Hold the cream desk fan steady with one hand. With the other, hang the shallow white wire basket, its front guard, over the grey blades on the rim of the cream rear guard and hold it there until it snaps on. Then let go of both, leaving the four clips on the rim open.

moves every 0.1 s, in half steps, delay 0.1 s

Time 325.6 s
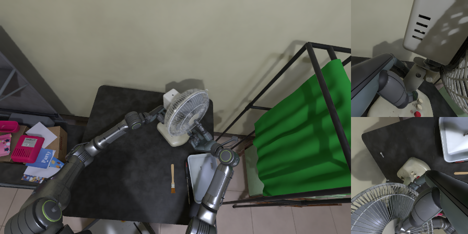C562 R549717348436492577495600506108t518492648i528615651m508620649r488548577l475547569e548712228 L527745371585549480476501403035t519471647i528420650m508416649r488449567l474450561e407748311

R496494497
R496494497 Li497520493m498523491
hold
hold
R496494497
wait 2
R498494498
hold
R498492498
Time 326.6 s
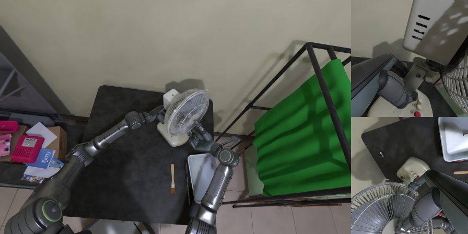C562 R549716348436492576495600506108t518492648i528615651m508620649r488548577l475547569e548713228 L527745371585549479476501403035t518471647i527420649m507416649r488449567l474450561e407748311

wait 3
R496494498
hold
R496492498
hold
hold
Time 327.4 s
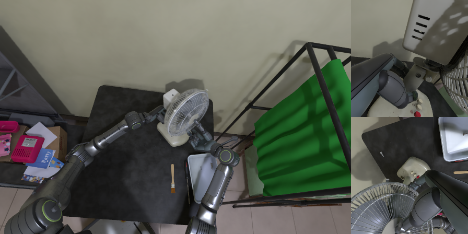C562 R549716348436492576495600506108t518492648i528616651m508620649r488548577l475547569e548712228 L527745371585549479476501403035t518471647i527420649m507416649r488449567l474450561e407748311

hold
hold
R498492498
hold
hold
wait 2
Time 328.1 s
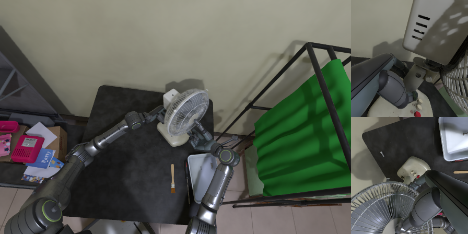C562 R549715348436492576495600506108t518492648i528616651m508620649r488548577l475547569e548712228 L527745371585549479476501403035t518471647i527420649m507416649r488449567l474450561e407748311

hold
R496494497
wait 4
R498494498
hold
hold
R498494498
hold
hold
R498496496
R496496497
Lt506457483i498519494m500523492
R496496497
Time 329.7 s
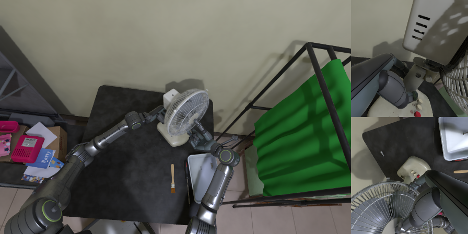C562 R548715348436492576495600506108t518492648i528616651m508620649r488548577l475547569e548712228 L527745371585549479476501403035t518471647i527420649m507416649r488449567l474450561e407748311

R495498495
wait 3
R498498496
hold
hold
R498498496
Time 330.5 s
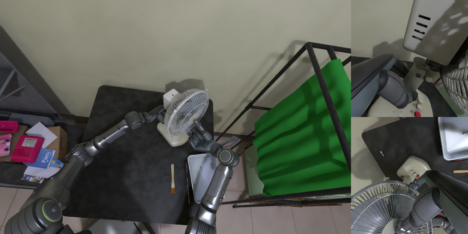C562 R548715347436492576495600506108t519491648i528615651m508620649r488548577l475547569e548713228 L527745371585549479476501403035t519471647i528420649m508416649r488449567l474450561e407748311

R498500496
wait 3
R498498498
hold
hold
R500500498
hold
hold
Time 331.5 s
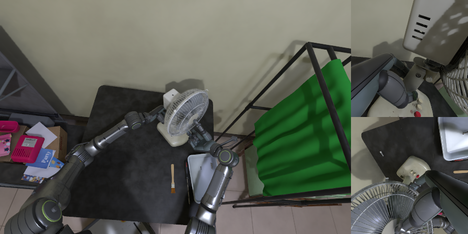C562 R548716347436492576495600506109t518491648i528614651m508620649r488548577l475547569e548713228 L527745371585549479476501403035t519471647i528420649m508416649r488449567l474450561e407748311

hold
R498498496
hold
R498500496
hold
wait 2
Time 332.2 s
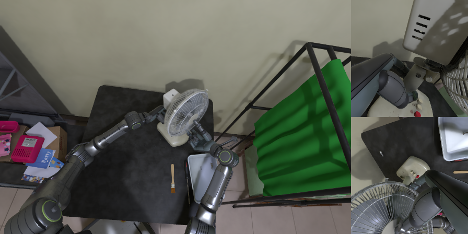C562 R548716347436492576495600506109t518491648i528614651m508620649r488548577l475547569e548713228 L527745371585549479476501403035t519471647i528420649m508416649r488449567l474450561e407748311

R498500498
hold
hold
hold
R498498496
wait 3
R498498498
hold
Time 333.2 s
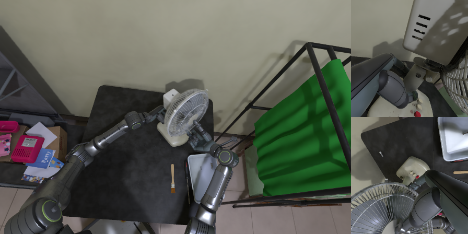C562 R548717347436492576495600506108t518491648i528614651m508620649r488548577l475547569e548713228 L527745371585549479476501403035t519471647i528420649m508416649r488449567l474450561e407748311

R500498498
hold
R500496498
hold
hold
hold
R500496500
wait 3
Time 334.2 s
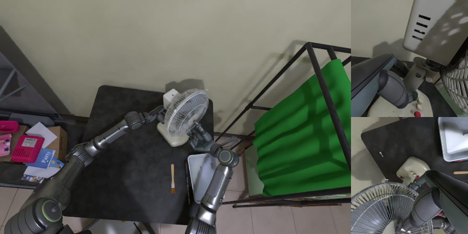C562 R548717347436492576495600506108t517491648i527614651m508620649r488548577l475547569e548713228 L527745371585549479476501403035t519471647i528420649m508416649r488449567l474450561e407748311

hold
R500496498
hold
hold
R500496498
hold
R500496500
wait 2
R500496498
hold
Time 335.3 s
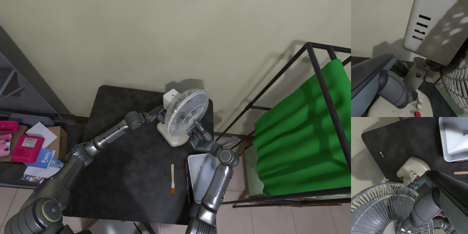C562 R549717348436492576495600506108t517491648i527615651m508620649r488548577l475547569e548712228 L527745371585549479476501403035t519471647i528420649m508416649r488449567l474450561e407747311

hold
R500496498
hold
hold
R500496498
hold
hold
R500496498
hold
R500496500
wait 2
R500496498
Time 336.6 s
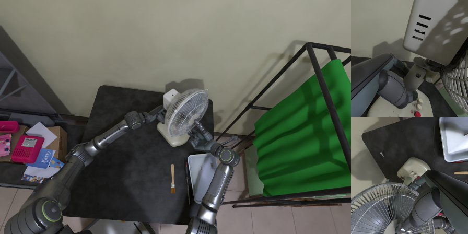C562 R549716348436492576495600506108t517491648i527615651m508620649r488548577l475547569e549711228 L527745371585549479476501403035t519471647i528420649m508416649r488449567l474450561e407748311

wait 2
R500494498t501504501i501503498m500499500
R500492498m500498500r500500498l500500498
R500490498t501505501r500500497
R498490498l500500497
Rr500501498
R498492498i500502499r500501498l501501498
